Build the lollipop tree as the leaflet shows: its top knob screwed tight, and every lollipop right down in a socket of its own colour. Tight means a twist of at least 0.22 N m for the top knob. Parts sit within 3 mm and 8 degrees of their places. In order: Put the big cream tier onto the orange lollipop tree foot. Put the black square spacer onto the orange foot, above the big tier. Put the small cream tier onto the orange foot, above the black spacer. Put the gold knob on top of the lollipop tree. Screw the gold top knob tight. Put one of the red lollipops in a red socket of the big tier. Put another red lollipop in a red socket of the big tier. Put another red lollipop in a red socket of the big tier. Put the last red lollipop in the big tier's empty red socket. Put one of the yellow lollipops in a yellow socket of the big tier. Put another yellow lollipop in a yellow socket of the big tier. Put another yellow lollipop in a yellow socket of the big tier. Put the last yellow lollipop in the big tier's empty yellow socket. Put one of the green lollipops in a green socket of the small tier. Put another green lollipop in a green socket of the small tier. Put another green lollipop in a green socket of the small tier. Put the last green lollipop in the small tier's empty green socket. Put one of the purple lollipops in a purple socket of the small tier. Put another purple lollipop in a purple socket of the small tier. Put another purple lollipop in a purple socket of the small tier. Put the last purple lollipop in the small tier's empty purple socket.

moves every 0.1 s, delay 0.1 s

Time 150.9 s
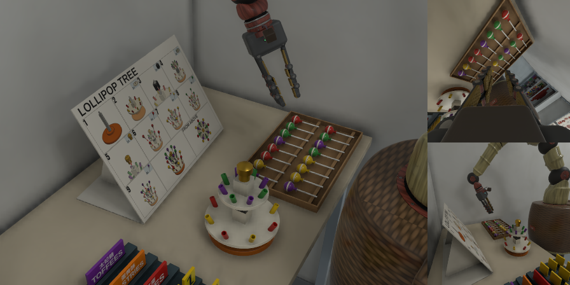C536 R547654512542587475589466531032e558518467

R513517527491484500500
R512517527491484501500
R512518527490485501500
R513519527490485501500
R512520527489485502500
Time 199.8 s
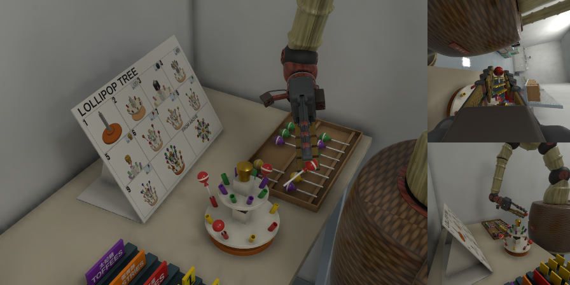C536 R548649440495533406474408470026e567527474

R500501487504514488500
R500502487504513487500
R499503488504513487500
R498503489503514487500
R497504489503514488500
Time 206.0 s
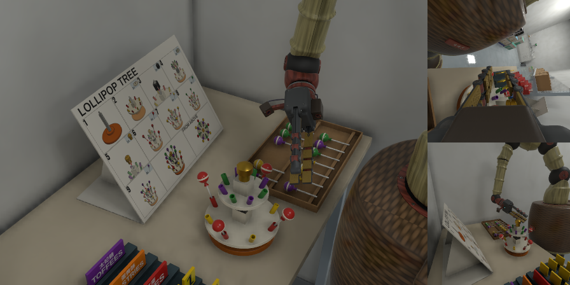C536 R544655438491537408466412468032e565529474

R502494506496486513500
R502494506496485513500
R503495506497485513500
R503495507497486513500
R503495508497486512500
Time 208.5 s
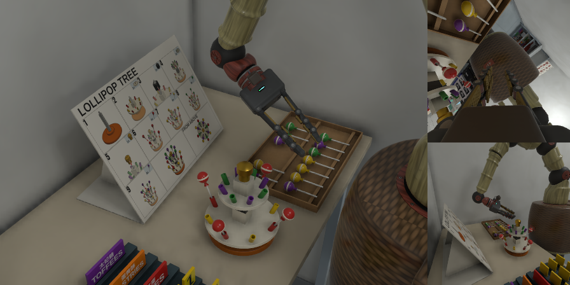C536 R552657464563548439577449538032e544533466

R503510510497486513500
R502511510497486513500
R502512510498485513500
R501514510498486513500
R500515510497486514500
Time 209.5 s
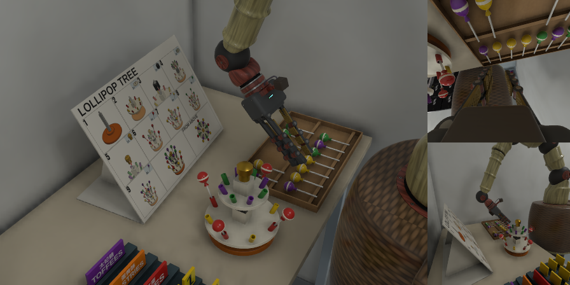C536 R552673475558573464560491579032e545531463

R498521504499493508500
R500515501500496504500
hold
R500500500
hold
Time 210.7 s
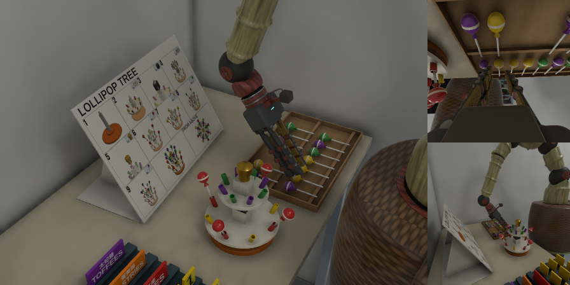C536 R550683478553579469551500586032e545534464

hold
R502505500500500501496
R502511501
R502514501
R500512501
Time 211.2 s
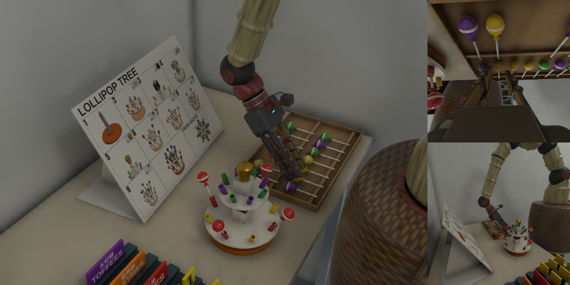C536 R551686478553579468551501586031e545536465

R500507499
R501501499
hold
hold
hold
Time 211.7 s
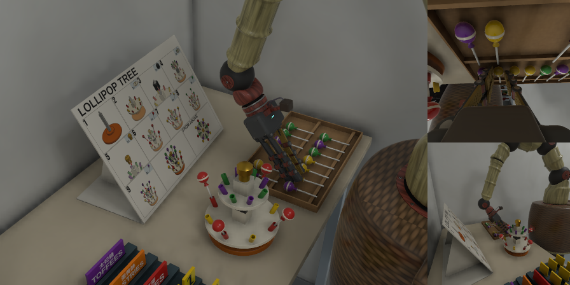C536 R551689478553579469551500586028e544539466

hold
R500494500500500500504
R501489499
R501483499
R501480499
R500486500
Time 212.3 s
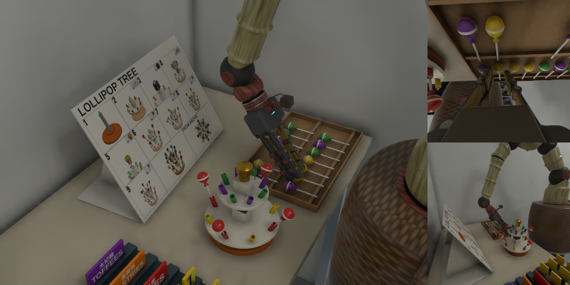C536 R551686478553579469551500586029e545536465

hold
R501500499
R501500500
hold
R501499499
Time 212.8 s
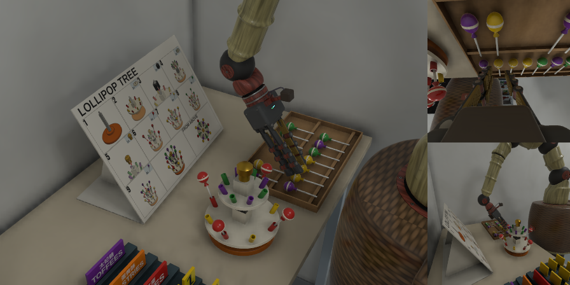C536 R550683478553579469551500586032e545534464

hold
hold
R501501499500499500496
R501504499501498500500
R502509499501497500500
R501512499
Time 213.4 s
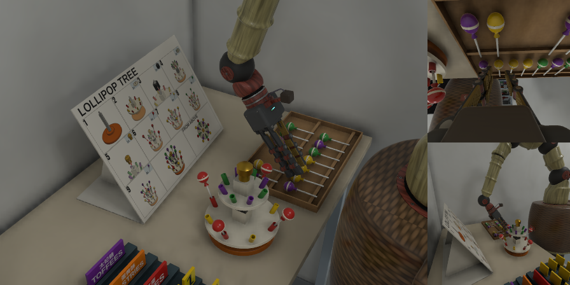C536 R551684478553579470550500587032e545535464

R501512499500499500500
R500509500
hold
hold
hold
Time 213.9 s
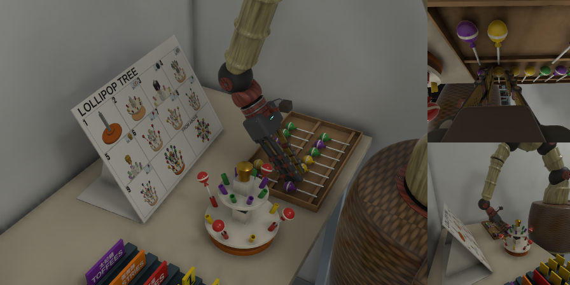C536 R551690478554579471548500588028e543539465

hold
R501499500500500500495
hold
hold
hold
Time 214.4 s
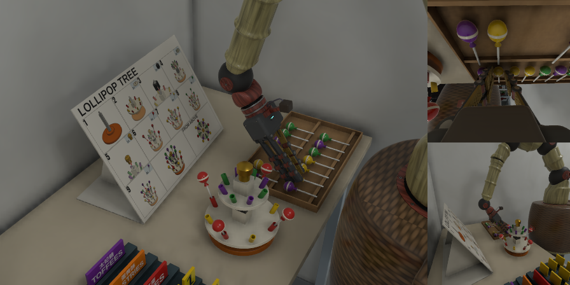C536 R551690478554579471548500588028e543539465

hold
R501499499500500500504
hold
hold
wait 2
R501490499
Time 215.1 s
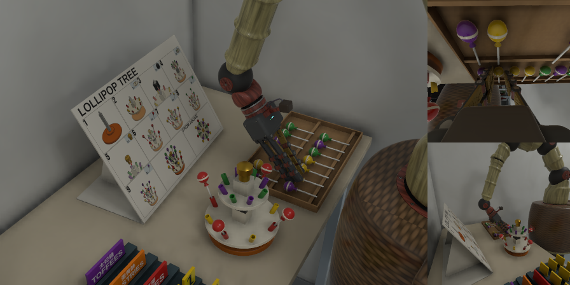C536 R551690478554579471548500588026e543539465

R501481499
R500472499503500501500
R499468497506501502500
R495463494510503505500
R492459490514504506500
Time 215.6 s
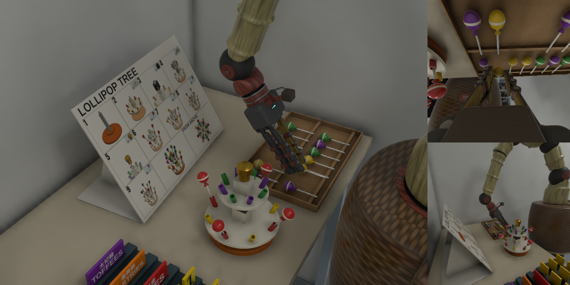C536 R550680478553581474548497588026e546529460

R489457487516504507500
R487458485516504507500
R484459485516504507500
R482459485516504507500
R481460483515503507500
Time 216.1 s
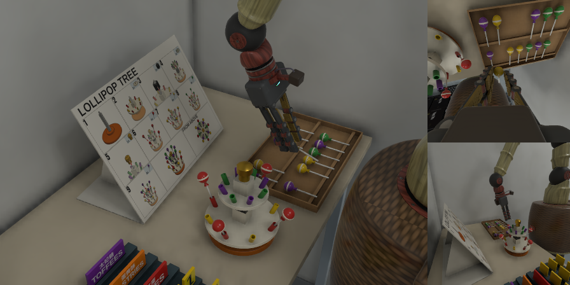C536 R544658471540592497556479580026e558505437

R479461482515503507500
R476461480516503508500
R474462479516503508500
R472465477515503508500
R468468476515503508500
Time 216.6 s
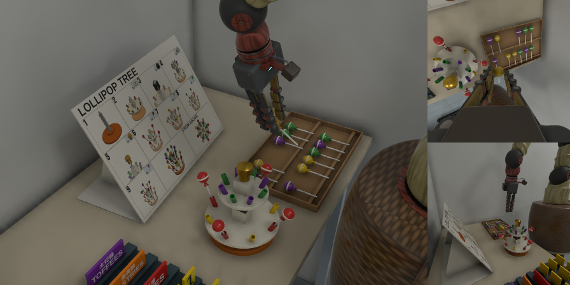C536 R531638461527593524563464568026e573493414

R464473474515502508500
R462478471515502508500
R460487470515502508500
R459497469514501508500
R461509470513501508500
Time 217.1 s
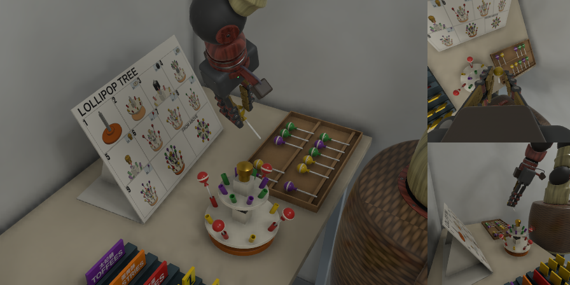C536 R511625446515586550572456554026e574492403

R464520472513501508500
R470531475512500508500
R476539478512500508500
R483545483511500509500
R489549486510500509500
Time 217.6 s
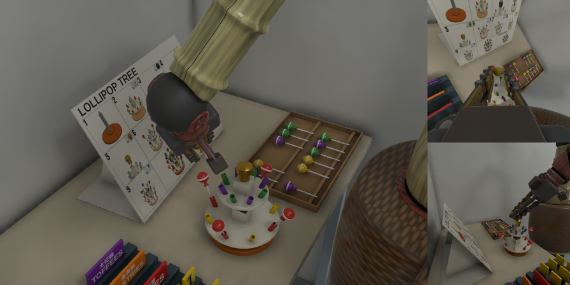C536 R492638431506572569579454541026e554505393

R496549490509499508500
R501545494508499507500
R506534499505499504500
R509522502
R508510503
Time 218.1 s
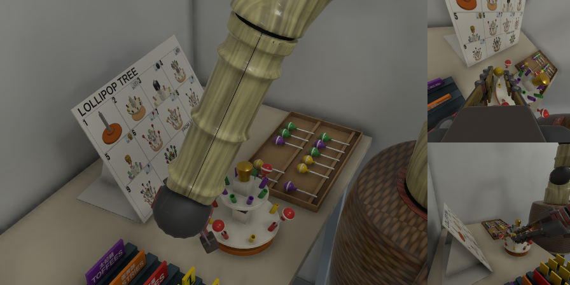C536 R489661426497560580584458534026e538526383

R505503502
hold
hold
hold
hold
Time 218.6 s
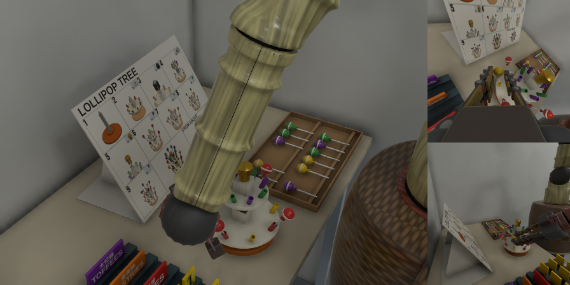C536 R491664427497560580584458535026e538527383

hold
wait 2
R503501501
R504504502
R506507502500500501500
R506509502
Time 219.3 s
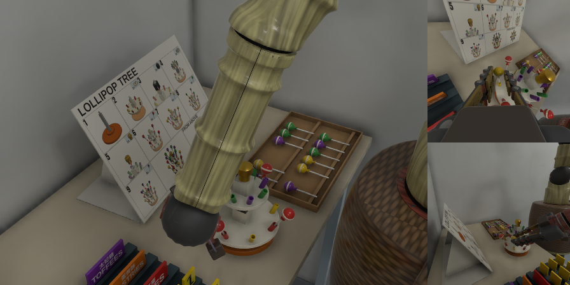C536 R491665427497560580584458535026e537528383

R507510501
R506509501
R504505501
Re500505500
hold
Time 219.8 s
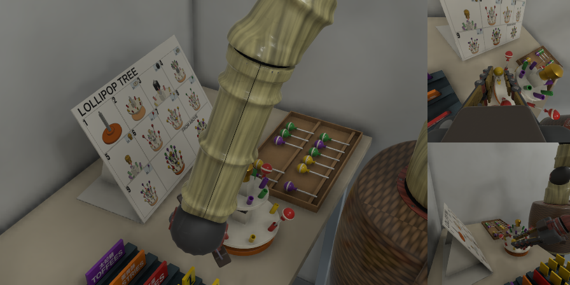C536 R494670428497560580584459535026e536532383

hold
R502499500500500500514
R502499500500500500506
hold
hold
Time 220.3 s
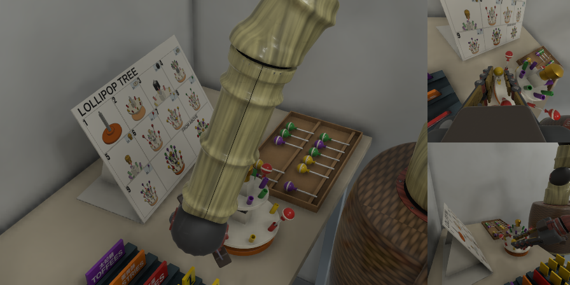C536 R494670428496560580584459535026e537532383

R501497500
R499490496
R498482492499500499500
R503470490496499496500
R510460493493497491500
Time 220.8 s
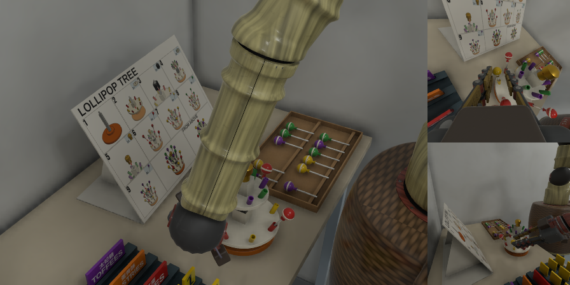C536 R493667426497561579584459535032e538529382

R519452500490496489500
R528452508488497487500
R535456516487498487500
R538462521487498487500
R540470527486499487500
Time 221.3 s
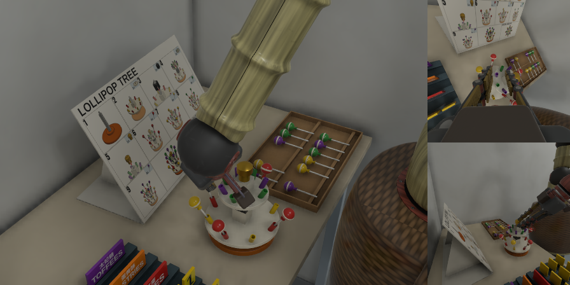C536 R504645428505574567573452549032e558506391

R542477531486499487500
R543487536486499487500
R543496538485500487500
R541504540485501488500
R539511540484501489500
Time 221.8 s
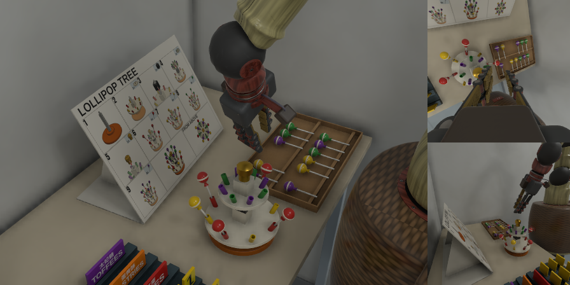C536 R525636444521587545560452564032e574493403

R537518540484501490500
R534524539484501490500
R531528537483501491500
R528532536483500492500
R526535534483500492500
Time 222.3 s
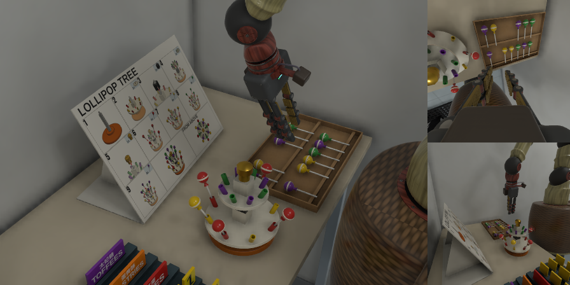C536 R542646465538591516554464576032e566497422

R524537531483501493500
R520540528483501494500
R518541526482501494500
R515542522482500495500
R512542518483500496500
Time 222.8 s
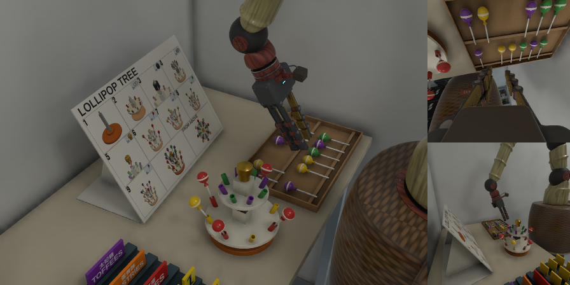C536 R553667481549586484552485584032e554516453

R508535511488500498500
R504526505494500499500
R502512500
R501503498
hold
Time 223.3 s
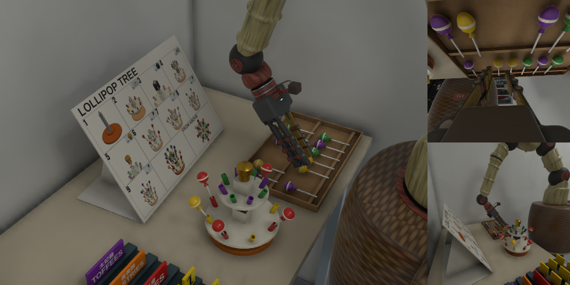C536 R556683486553578467552500585032e549535469

hold
R500500500500500500500
hold
R500500499500500500496
R499504500500500501500
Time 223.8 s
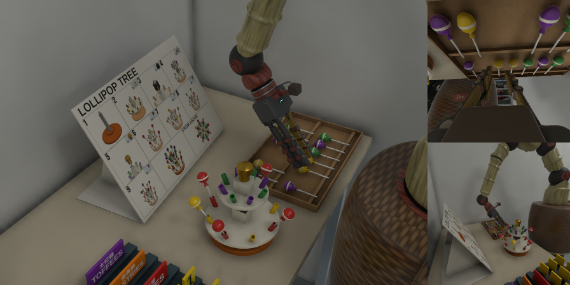C536 R556684486553579468552499585032e549535469

R498510501499500501500
R499513501
R500513500
R501507499
hold
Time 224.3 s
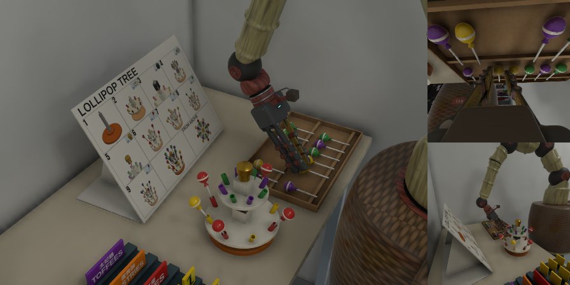C536 R555689487552579467552501585028e548540472

R501498499
hold
hold
hold
R500499499500500500494
hold
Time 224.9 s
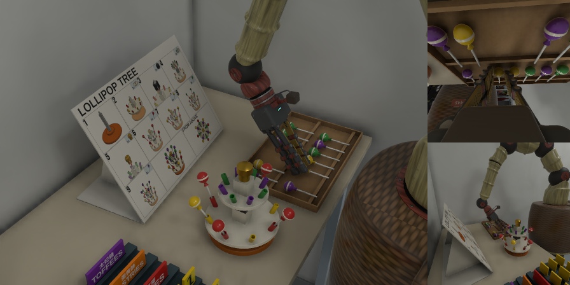C536 R555690487552579467552501585028e548541472

hold
hold
R501498500500500500504
hold
hold
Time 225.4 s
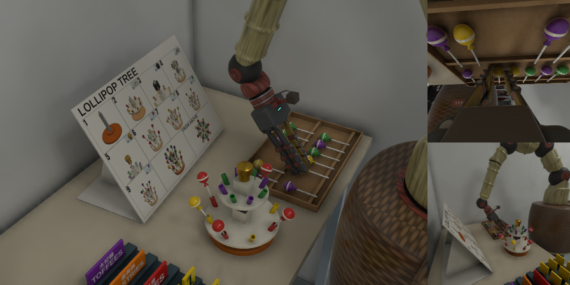C536 R555690487552579467552501585026e548541472

hold
R500491499
R500482499
R500475499501500503500
R500472498500499506500
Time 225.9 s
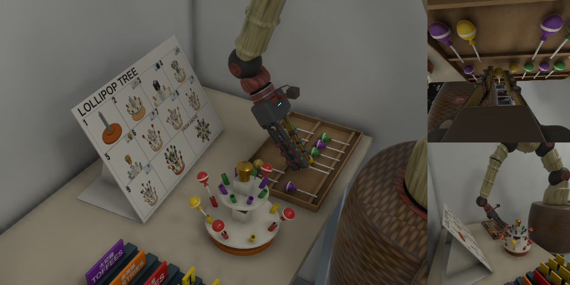C536 R555685487552579468552501585026e548538471

R497471498500497510500
R493472498500496514500
R489473498500495517500
R487474498500495518500
R486476498500496518500
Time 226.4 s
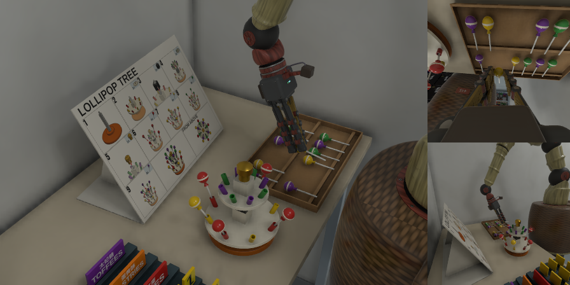C536 R551671486534590471544512589026e558521462

R485477498499496518500
R483478498498496518500
R482479498498497519500
R481482497499497519500
R480484496499497519500
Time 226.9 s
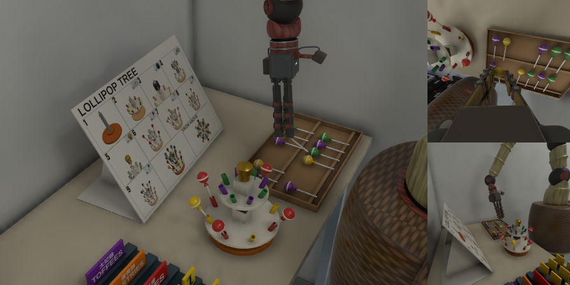C536 R542660485504596471532526591026e569508454

R479486494499497518500
R477488494499498519500
R476492492498498519500
R477495490498498519500
R477497488499498519500
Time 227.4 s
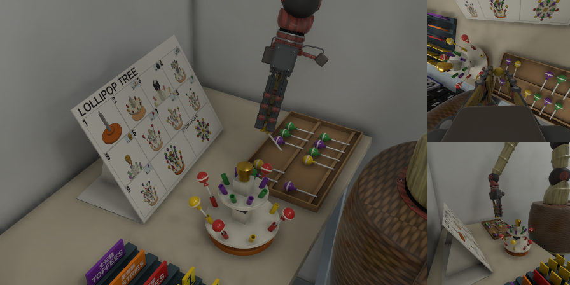C536 R530655482475592469517536592026e575505450

R478499486499499520500
R479501484499499520500
R480502482499500520500
R481504481499500519500
R483506480499500519500
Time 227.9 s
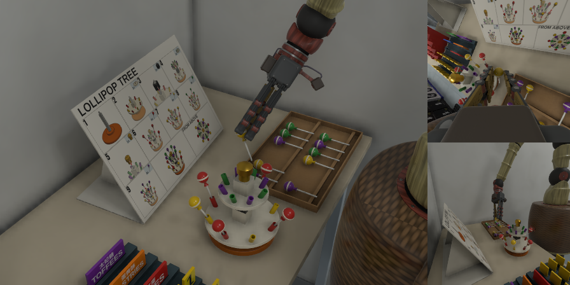C536 R519656474446577467502541591026e578510450

R487510481499500518500
R492512483499501517500
R497514486500501511500
R501514490
R502509494500500501500
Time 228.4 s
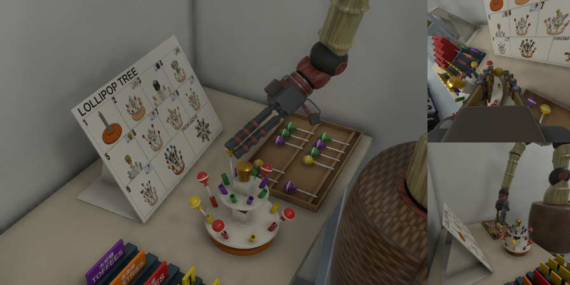C536 R514662466428561467492540591026e579521455

R501503497
hold
hold
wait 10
R501500497
R501502495
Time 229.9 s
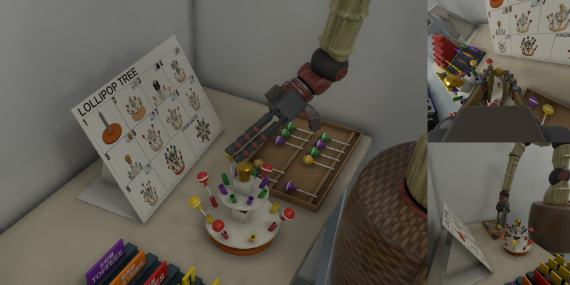C536 R514664465428560466492541591026e578523456

R501505494
R501506495
R501507496
R502508496
R502508495
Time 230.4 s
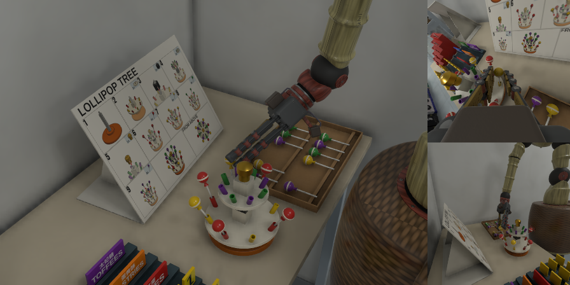C536 R514667463428560466491541591026e577526457

R502507495
hold
hold
R500500499500500499515
R500500499500500499506
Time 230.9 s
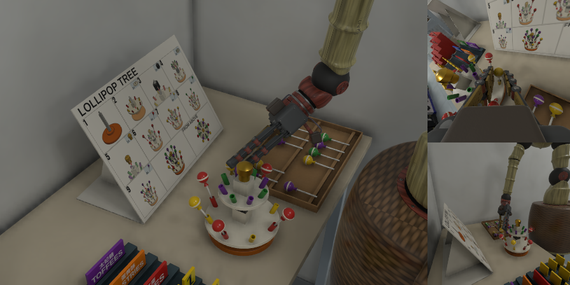C536 R515670462427560466492541591026e577528457

hold
hold
hold
R501497499
R502496500
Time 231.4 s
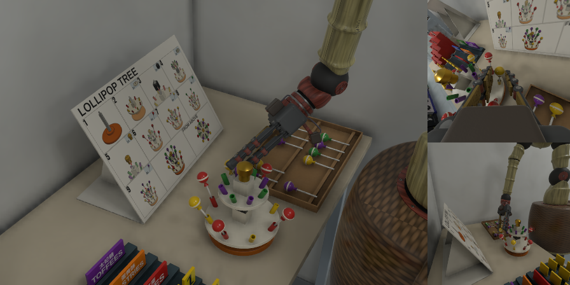C536 R514670462428561466492541591032e577528458

R504491503
R506485506
R510479509499500495500
R515477510499500489500
R520478512499501485500
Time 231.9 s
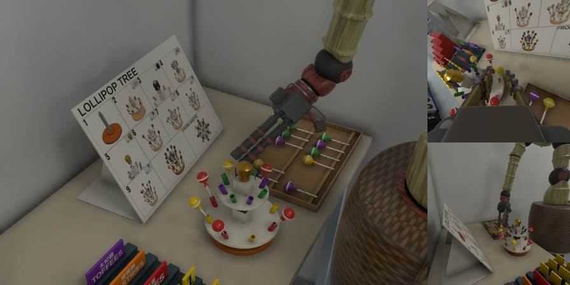C536 R518664465431564466494542591032e579523456

R524483511498501482500
R527488512498501480500
R528493513499501480500
R528497513499501481500
R527500512499501480500
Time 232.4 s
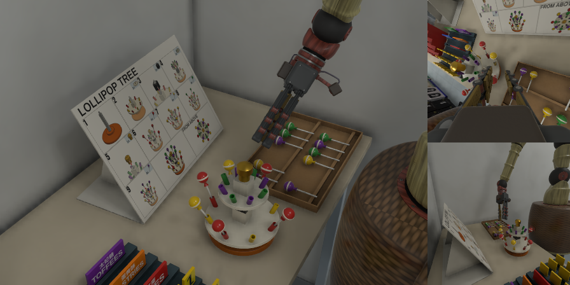C536 R531657472454582466510543590032e582509450

R527502512500501480500e491492507
R526503513500501480500
R525505513500501480500
R524508513500502480500
R523509513501502480500
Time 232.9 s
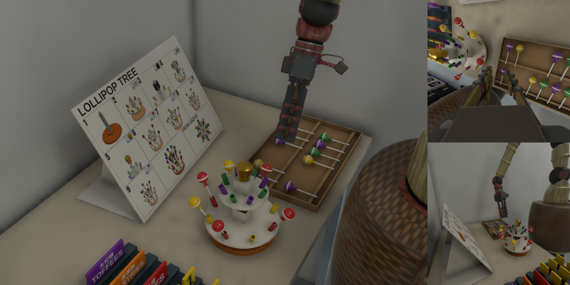C536 R545660479484593466526537589032e579505453

R523510513501501480500
R521511513501501480500
R519513513501502480500
R518515513502502480500
R516516513502502480500
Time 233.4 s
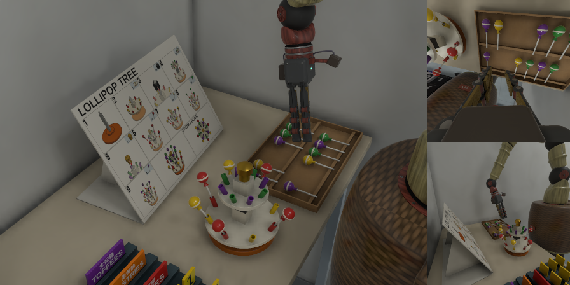C536 R556666487515593467540525588032e571510460

R513518513502502480500
R510521513502502480500
R507523511502502481500
R503524509502502482500
R500522505501502487500
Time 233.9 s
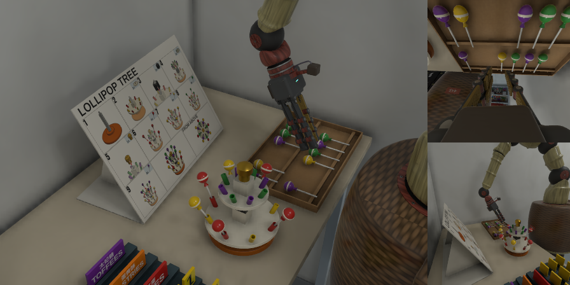C536 R561677494545583468549507587032e559526470

R499518501501501492500
R501510499
hold
hold
hold
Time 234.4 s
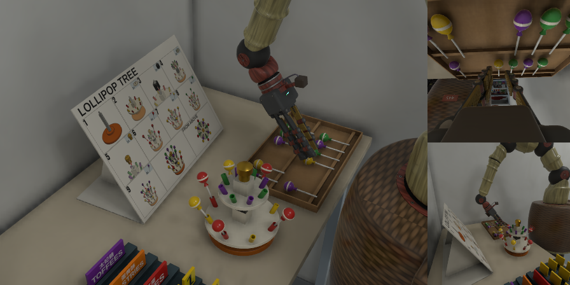C536 R561683495553579468551501586032e552536475

hold
hold
hold
R499505499501501500496
R499511500501502500500
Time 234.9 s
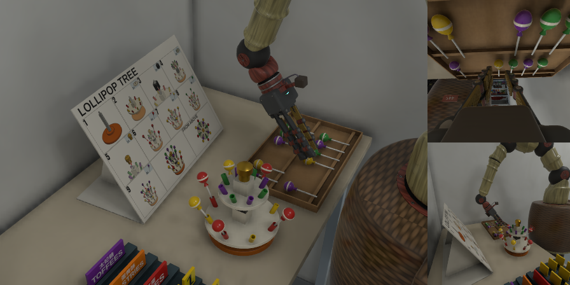C536 R561684495553579468551500586032e552536475

R499514500
R500512500
hold
R501501499
R500498499
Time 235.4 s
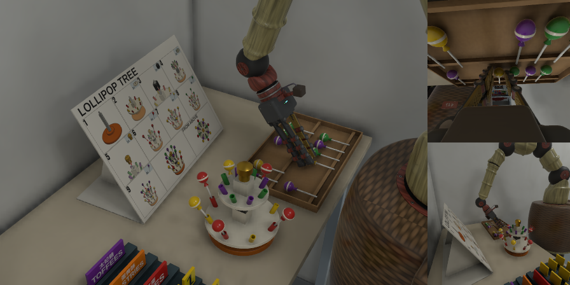C536 R560690495552579468552500585028e551542477

hold
hold
hold
R500499499500500500494
hold
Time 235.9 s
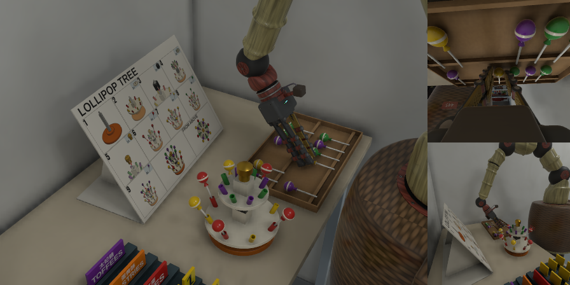C536 R560690495552579468552500585028e551541477

hold
hold
hold
hold
hold
R501498499500500500495
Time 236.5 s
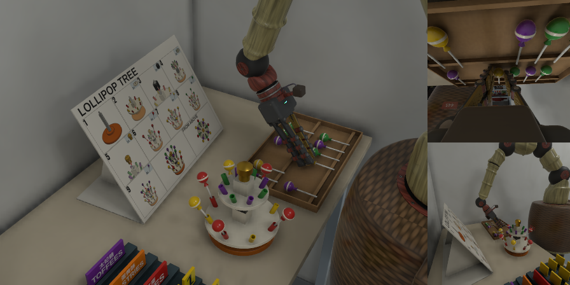C536 R560690495552579468552500585025e551542477

hold
hold
hold
R500489499
R500479499
